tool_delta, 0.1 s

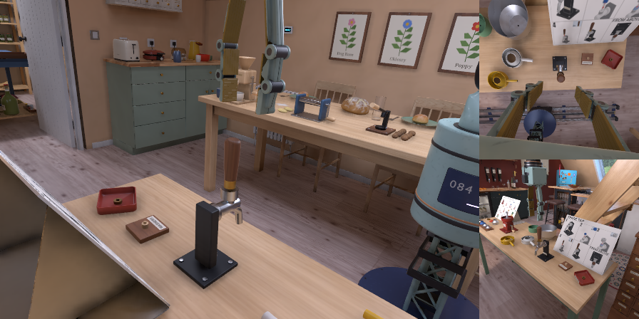R 18 93 531, -1 100 0, -61 0 79, 89. Camera 421, 3 37 93, 100 -7 0

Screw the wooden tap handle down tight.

R467493494500499500500
